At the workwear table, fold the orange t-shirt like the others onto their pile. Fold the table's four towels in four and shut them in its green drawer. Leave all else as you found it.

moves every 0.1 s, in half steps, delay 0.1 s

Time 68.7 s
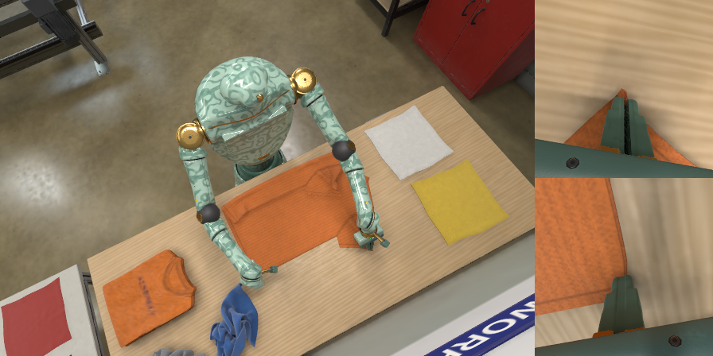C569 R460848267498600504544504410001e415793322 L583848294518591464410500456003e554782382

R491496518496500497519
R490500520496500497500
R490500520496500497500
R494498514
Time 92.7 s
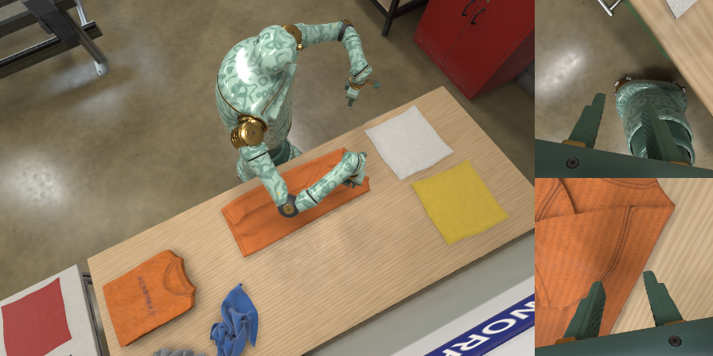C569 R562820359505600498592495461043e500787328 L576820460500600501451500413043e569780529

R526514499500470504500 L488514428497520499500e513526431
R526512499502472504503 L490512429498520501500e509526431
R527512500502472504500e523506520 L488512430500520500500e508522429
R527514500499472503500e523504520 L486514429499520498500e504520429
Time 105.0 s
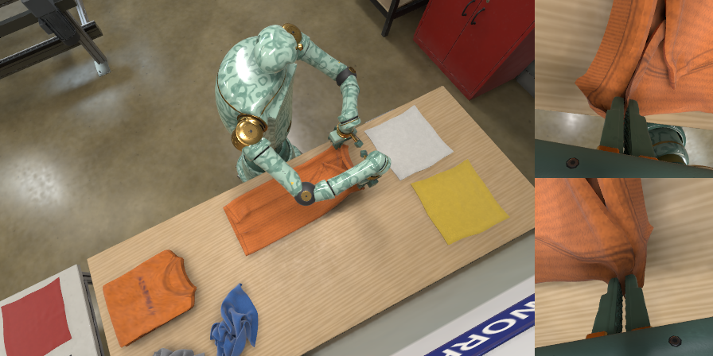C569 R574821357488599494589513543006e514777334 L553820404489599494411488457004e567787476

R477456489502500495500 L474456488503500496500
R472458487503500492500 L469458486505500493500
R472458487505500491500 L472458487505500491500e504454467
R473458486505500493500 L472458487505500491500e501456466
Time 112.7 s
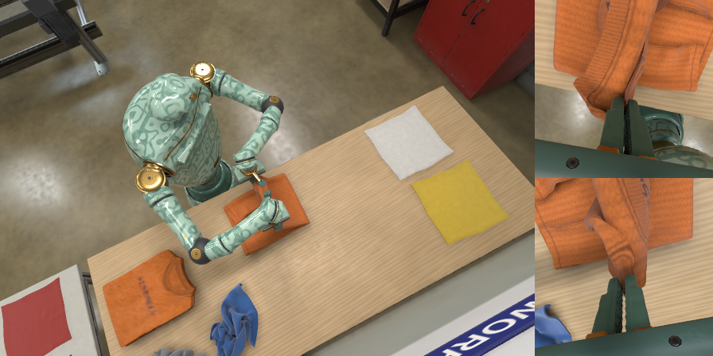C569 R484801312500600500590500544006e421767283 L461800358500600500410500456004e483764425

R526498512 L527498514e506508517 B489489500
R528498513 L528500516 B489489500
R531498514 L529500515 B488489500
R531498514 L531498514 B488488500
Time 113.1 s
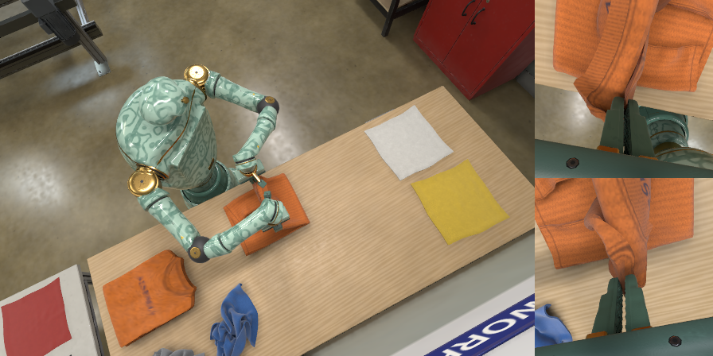C569 R484801312499600500590501544006e420767285 L461800358500600500410500456004e478766426

R527498514 L528498513 B488488500
R528500513 L528500513 B488488500
R528500513 L529500515 B488489500
R529498515 L529498515 B488489500
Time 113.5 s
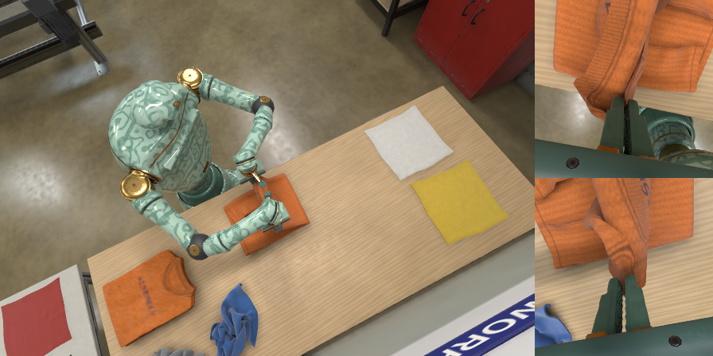C569 R484801311500600500590500544006e419766287 L461800358500600500410500456004e472766427

R527498514 L527498514 B489489500
R526498512 L524498513e502510513 B490489500
R525498510 L525500510 B490490500
R523498511 L525500510 B490491500
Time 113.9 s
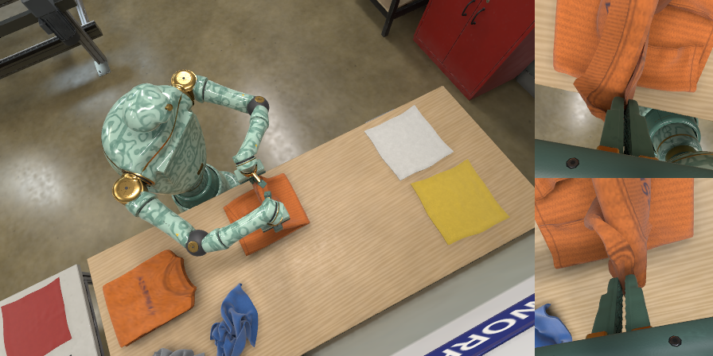C569 R484801311499600500590500544006e417765290 L461800358500600500410500456004e467768427

R521498512 L521498512 B491492500
R519498511 L519498511 B492492500
R517498507 L518500509 B493493500
R516498506 L515500508 B493494500
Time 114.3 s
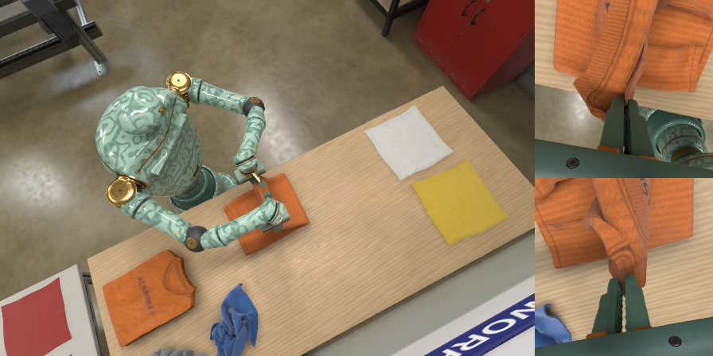C569 R484801311500600500590500544006e416764293 L461800358500600500410500456004e463768427

R512498507 L512498507 B494494500
R508498507 L509498505 B496495500
R508500503 L508500503 B497497500
R508500503 B498498500
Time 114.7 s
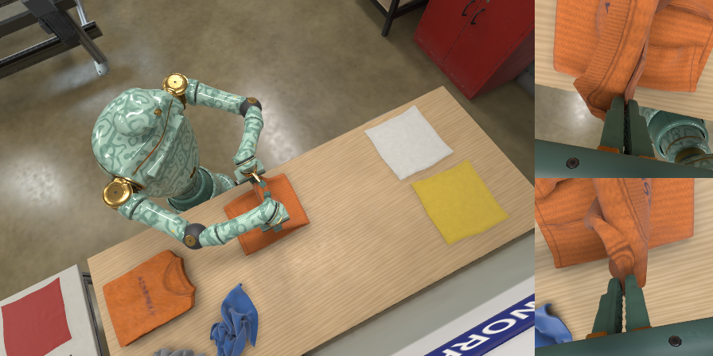C569 R483801311500600500590500544006e415764295 L461800357500600500410500456004e461768427

L502498504
hold
hold
hold
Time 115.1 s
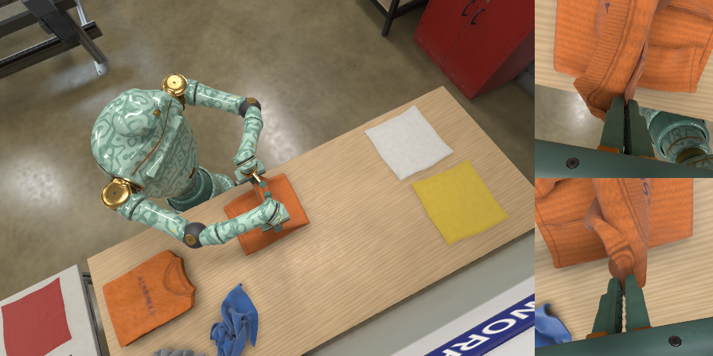C569 R484801311500600500590500544006e415763296 L461800358500600500410500456004e460768427

hold
R488506497503500492500 L488506497504500494500e500490496
R479514493506500486500 L476514492506500486500e501480488
R472516489508500485500 L471516490509500482500
R473516491510500484500 L471514492508500485500
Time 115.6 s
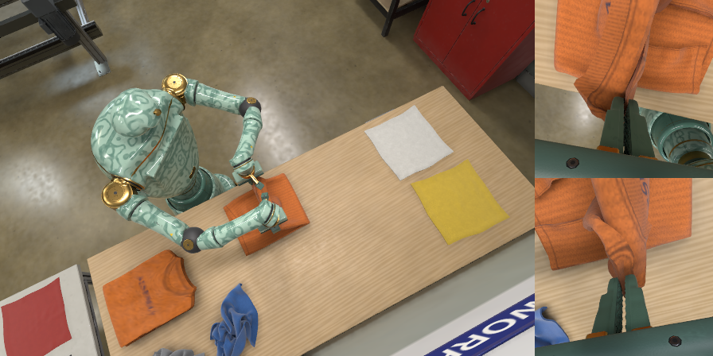C569 R481803310507600503589493544006e409769288 L458802356507600503410508456004e460765424

R474516492509502482500 L472514493508500485500
R474516492507502483500 L471516492507500483500
R476518492506500486500 L475518490508500485500
R480520492507498488500 L480520492507500488500
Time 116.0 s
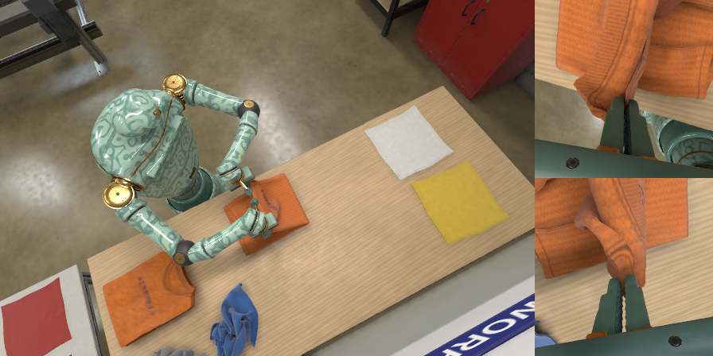C569 R476806308520598509588479542006e400778279 L452806354519598509412521457004e459763418

R483522493507500488500 L483522493506500488500
R483522493506500488500 L481522493505500487500
R483522493506500488500 L481520493505500487500
R485520492506500488495 L483520493506500488500
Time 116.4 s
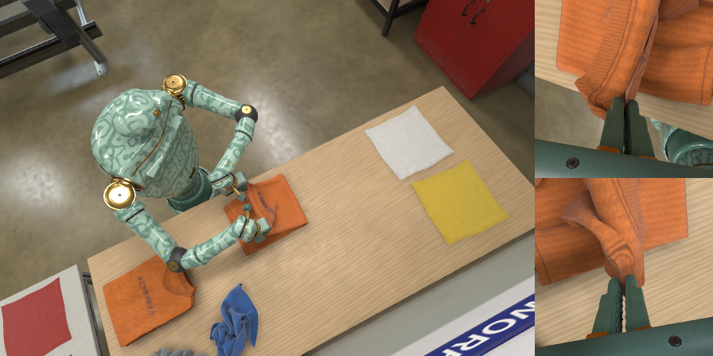C569 R472811306529595513585469542006e391785276 L449811353528595513415531458004e457763413

R485522492506500488500 L483522493507500488500
R485520492506500488500 L483520493506500488500e484508472
R488512494 L488510494503500492500e490508485
Le497502495
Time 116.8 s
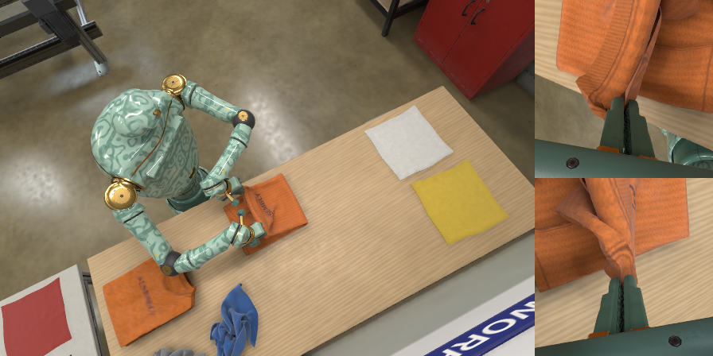C569 R469816304536592517583460540003e384790273 L445815351536592517418540460004e454764408

R501498502502500499500 L499500503
hold
hold
hold
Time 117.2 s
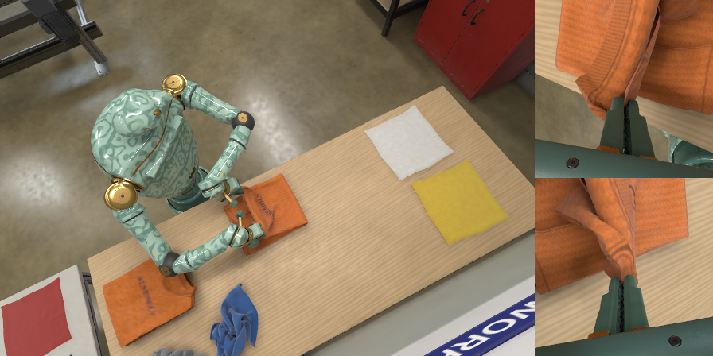C569 R469816305537591518582459540003e384791273 L445816351537591518418541460004e454763408

R498500501
hold
hold
hold
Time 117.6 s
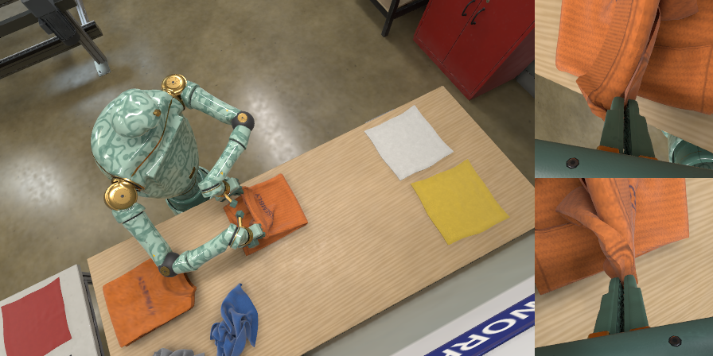C569 R469816305537591518582459540003e384791273 L445816351537591518418541460004e454763408

hold
hold
R497498499
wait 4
R496510500502500495500 L495512498503500496500
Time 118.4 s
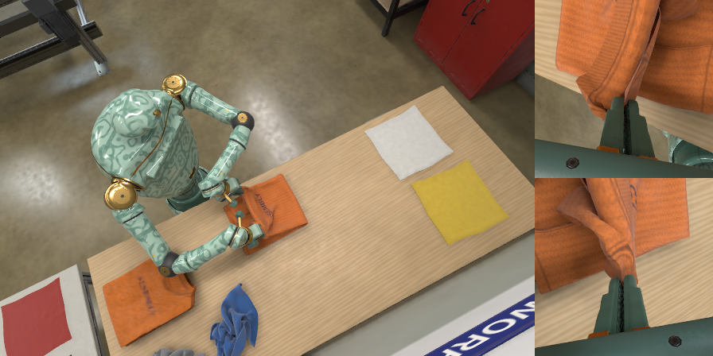C569 R468816304537591518582459540003e384791273 L445816351537591518418541460004e454763408

R492522497505500491500 L491524495505500491500
R488528494504500489500 L488528494506500488500
R488526494504500489500 L489526496506500488500
R487526495506500488500e461530503 L489526496504500489500
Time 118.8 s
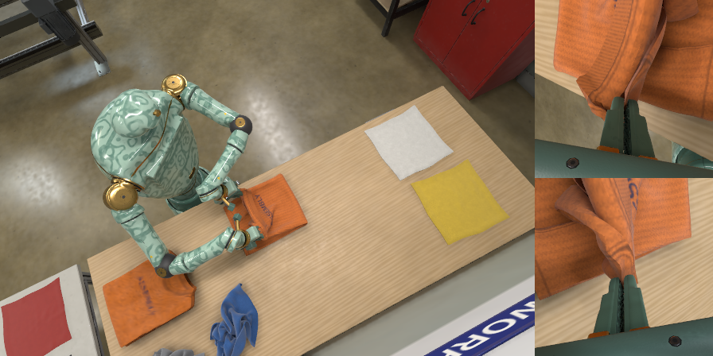C569 R466822303543588520579453538003e377796273 L443821350543588521421548462004e451765403

R489526496506500488500 L489526496504500489500
R489528496506500488500 L487526495506500488500
R489528496506500488500 L487528495506502490500
R488530494504500489500 L489530496505502491500
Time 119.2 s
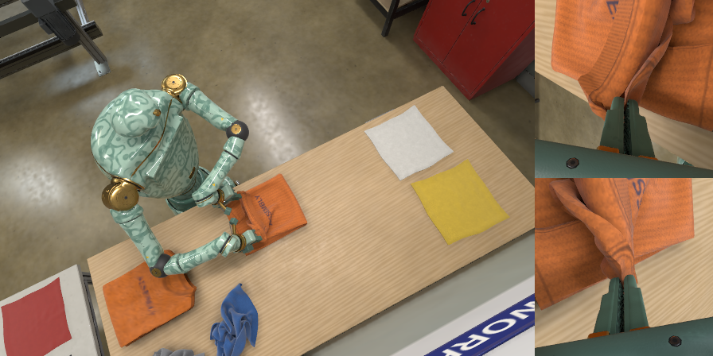C569 R464828303550583524575445536003e369801273 L441827349550583524425555464004e447767398

R490532494504500489500 L491534495504500489500e478526482
R491534495506500488500 L489534496506500488500e474528479
R489536496506500488500 L489534496506500488500
R489536496506500488500 L489534496506500488500
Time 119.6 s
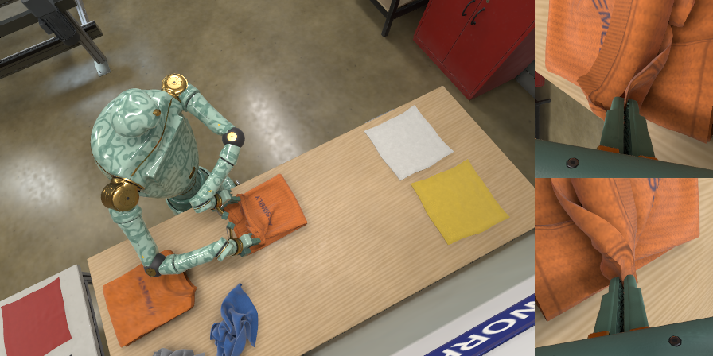C569 R462835301556578527570438534003e361806275 L439835348556578528430563466004e442773394

R491532495506500488500 L489532496504500489500
R494520496503500492500 L492520497501500493500
L497506499501500497500
hold
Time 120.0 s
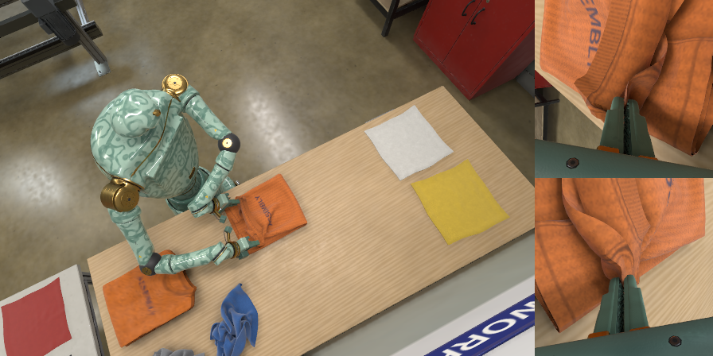C569 R461840300560574529567433532003e357808276 L437840347560574529433567467004e438776391

hold
R499498503500500500510 L500498500500500500510
R499496503500500500513 L500496500500500500512
hold
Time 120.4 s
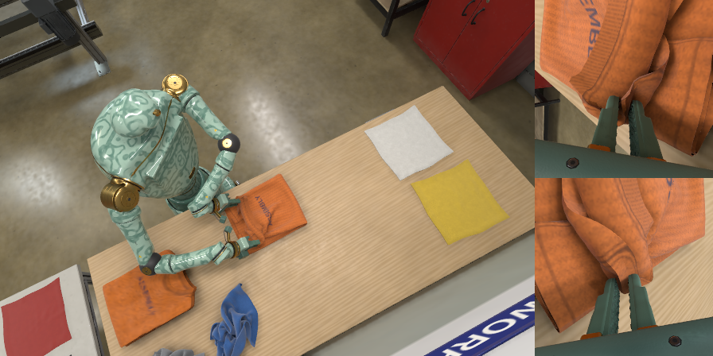C569 R461840301560574529567433532016e357808276 L437839347560574529433567468016e438775391

R500496500500500500508 L499496503500500500508
R500496500 L499496503
R497494499 L498494501498500501500
R489490496495500509500 L491490495495500509500
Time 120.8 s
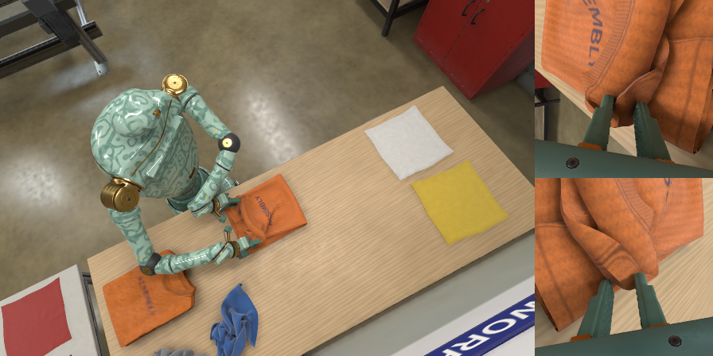C569 R461839301560574529567433532024e357808276 L437839347560575529433567467024e439775391

R480486492491500518500 L485486492493500517500
R479482488490500520500 L480484492490500520500
R478482491491500522500 L480482490490500520500
R484474490490500525500 L483476493489500523500
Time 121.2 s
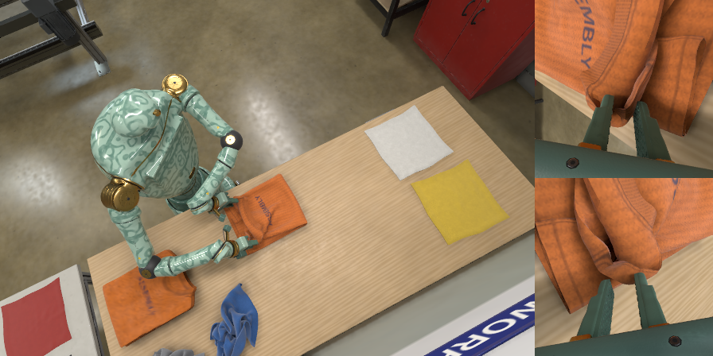C569 R456836298549584523576446536024e360803272 L433835345549584524424554463024e442774394

R489468490489500528500 L488468497486500527500e527504533
R493464490487500528500 L491464500487500528500e527506538
R493462490485500529500 L491464500487500528500
R493460490485500529500 L488462499487500528500
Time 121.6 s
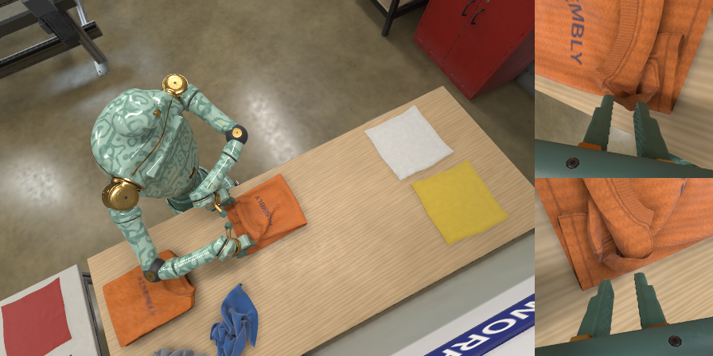C569 R455828296531594515585466541024e370794268 L431828345530594515415534459024e448775401

R493460490487500528500 L488464497486500527500
R493460490487500528500 L488464497486500527500
R492464488486500527500 L488466499488500526500
R495476494491500518500 L494478501493500517500
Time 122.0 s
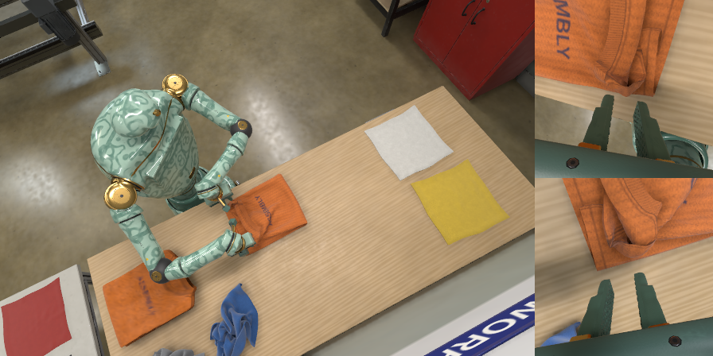C569 R453820294511599505589488543024e381784267 L429820344511599505410512457024e451775408

R497490499 L498492501
L499498498
hold
hold
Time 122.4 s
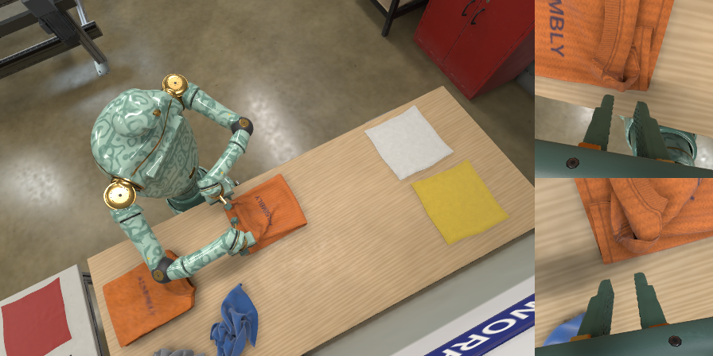C569 R453819293508600503590492543024e382782267 L428819344508600504410509457024e452775408

hold
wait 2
R511506519499500503494 L518506505499500503495e502518513
R525514537497500504488 L537514511498500505488e504530527
R531516545498500505500 L547518515498498505500e504530531
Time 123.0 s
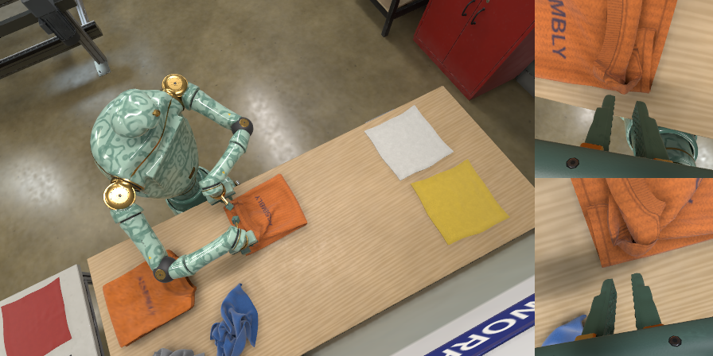C569 R455821297506600503590493543012e386783270 L432821345506600503410507457012e452778411

R531514545498500505496 L545516514497500504497
R530514543497500504500 L544516512497500504500
R528516544497500504493 L543516510498500505493
R530516543497500504500 L545516511498500505500
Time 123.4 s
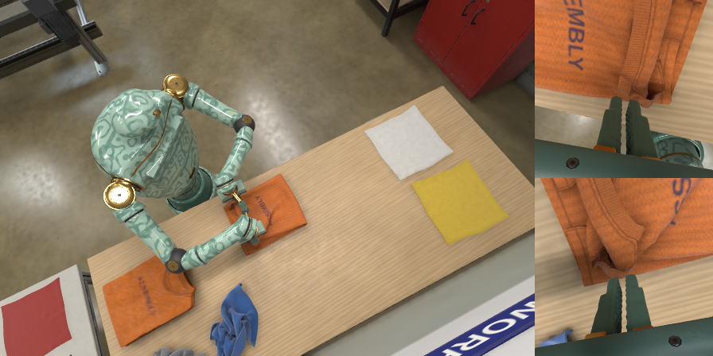C569 R462825307502600501590498543000e395783278 L442824347502600502410502457000e453783417

R529518542497500504500e538508546 L544520512495500504500
R528526535496500506500e535512550 L537528511495500507500
R526536527495500509500 L528538513495500509500
R527542523495500509500 L526544512495500509500
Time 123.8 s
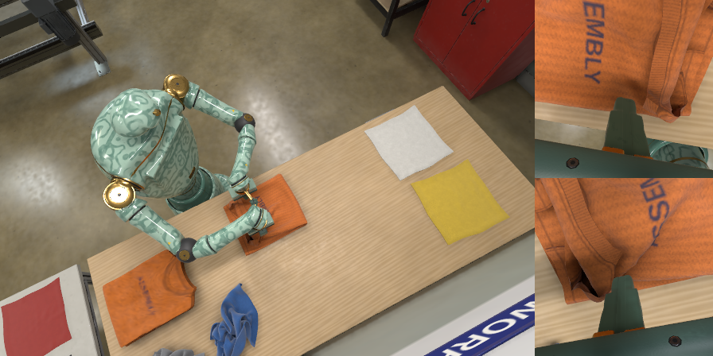C569 R468831314496600499590504543000e404785289 L451831350496600499410496457000e451789422

R523540520495500509500 L520544510495500509500
R497538508494500510500 L496542500494500510500
R474534492494500510500 L470534488494500510500e475536499
R464524482 L463520482497500504500
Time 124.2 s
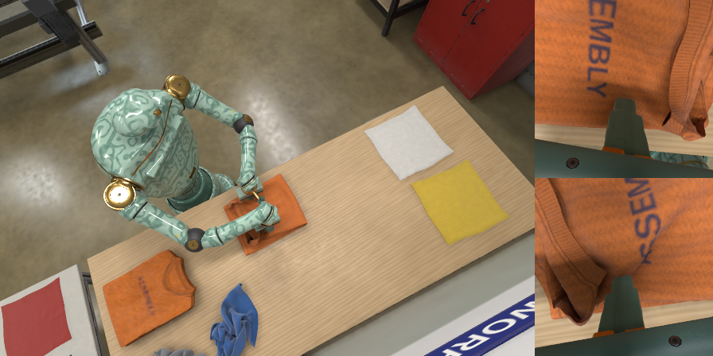C569 R469839316488599495589513543000e406787295 L450840350488599494411487457000e447797424

R467508483501500497500 L466506485501500497500
R468502484502500495500 L467500487502500495500
R470500483504500494500 L470498488502500495500
R470500483504500494500 L470500488502500495500
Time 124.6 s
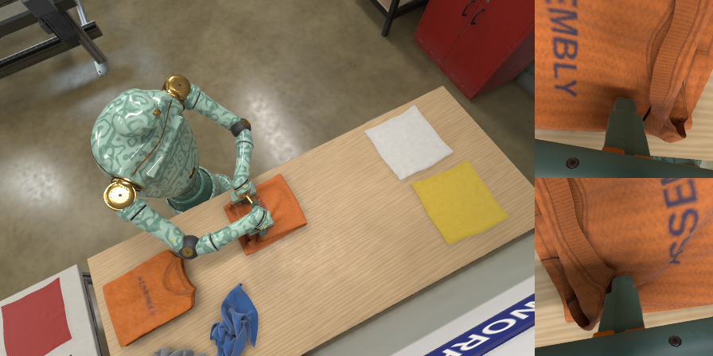C569 R462841312492600496590509543000e399790287 L443841347491600496410490457000e445798421

R470500483 L469500486504500494500
R470502483503500496500 L468500489504500494500
R472500483504500494500 L470500488502500495500
R470500483504500494500 L469500486502500495500
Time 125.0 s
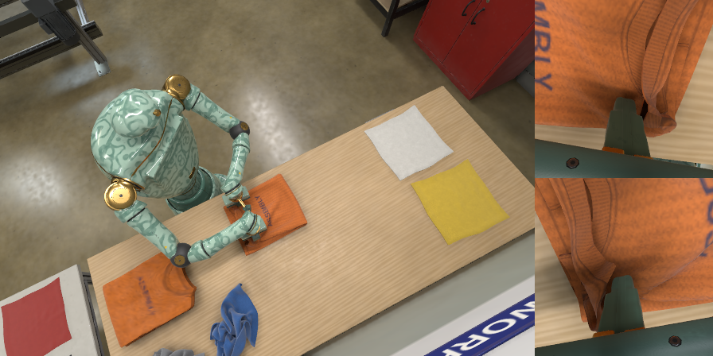C569 R455841309496600498590505543000e392792280 L437841344496600498410495457000e444797417

R470500483503500496500 L470500488502500495500
R470502483503500496500 L470498488502500495500
R472500484502500495500 L470500488504500494500
R470502483504500494500 L467500487504500494500
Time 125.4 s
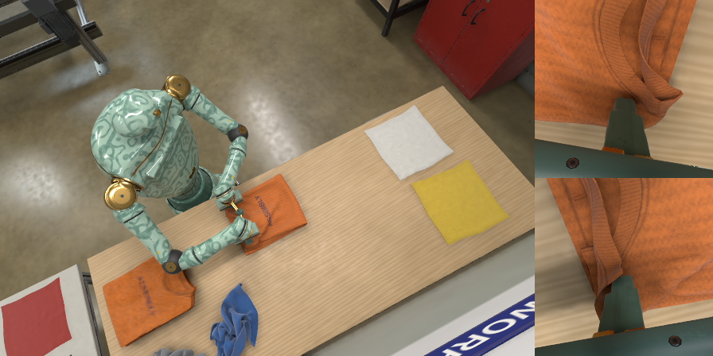C569 R449841305500600499590500543000e384793275 L430841341500600500410500457000e442796412

R467502483505500493500 L467502487503500492500
R467502483503500492500 L469502486503500492500
R467502483503500492500 L469502486505500491500e482500471
R469504482505500493500 L467502487505500493500
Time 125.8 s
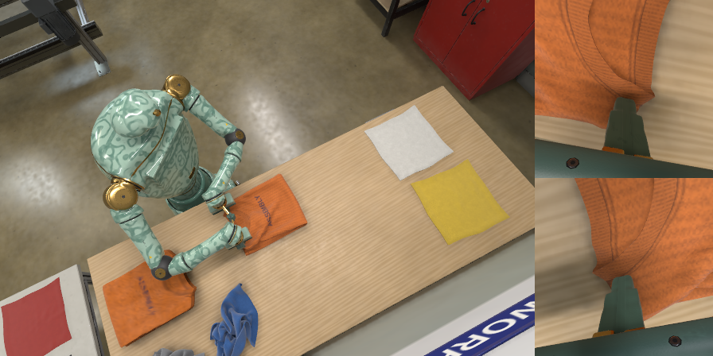C569 R442842301506600502590494543000e374794270 L424842338506600503410507457000e439796406

R469504482505500493500 L467502487504500494500
R469502482505500491500e448504485 L469502486503500492500
R467502483503500492500 L469502486505500491500
R467504483503500492500 L467502487505500491500
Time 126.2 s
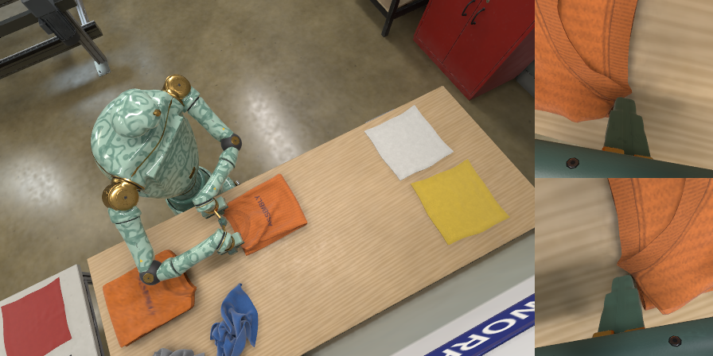C569 R435842297512599506589487543000e362794266 L417843335512599506411513457000e435794400

R469502482505500491500 L467502487503500492500
R469502482505498493500 L469502486503500492500
R470500483504498494500 L470498488503500492500
R475484481500500500500 L471482492499500498500
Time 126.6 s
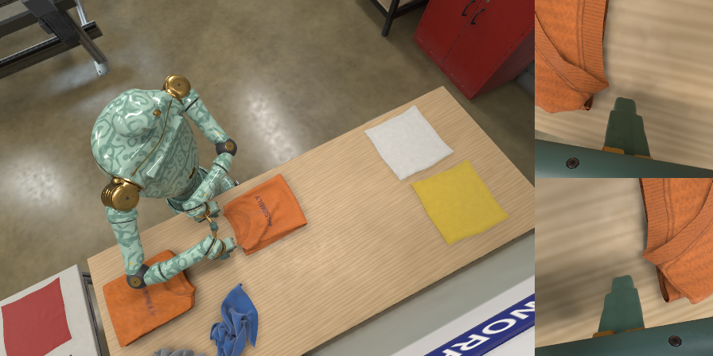C569 R429843293518598509588480543000e351792262 L410843332518598509412520457000e430792393

R480468481498500505500 L475466494498500505500
R484458481497500508500 L478460495497500508500
R487458482495502509517 L480458496495500509517e507486497
R506460488495502509500 L495460504494500512500
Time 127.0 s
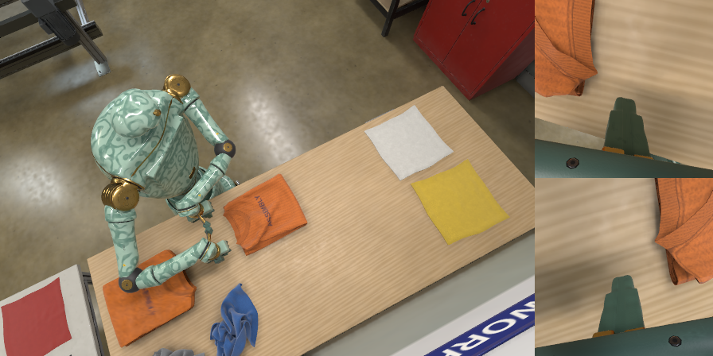C569 R425835289513599506589485543007e351786259 L405835331514599506411515457017e431789391

R525460497494500512527 L516460515494500512517
R534462501495500513500 L527462518496500511500
R536462500494500512516 L527462518496500511516
R533462500494500512500 L526462516494500512500
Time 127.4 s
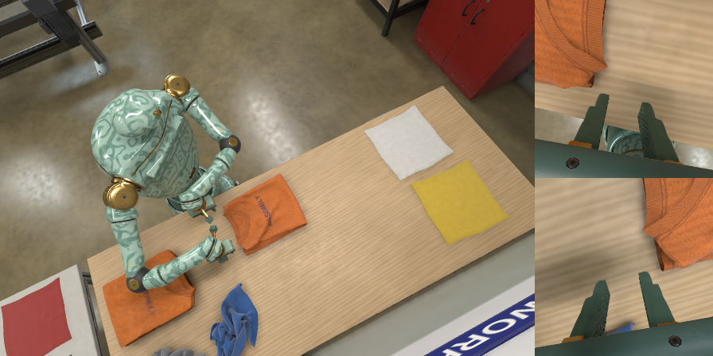C569 R432827288505600503590494543050e362783260 L409827334505600502410506456050e439785397

R531462500494500512500 L523464516494500512500
R519476502 L514478511e514496515
L504492505
R497498499
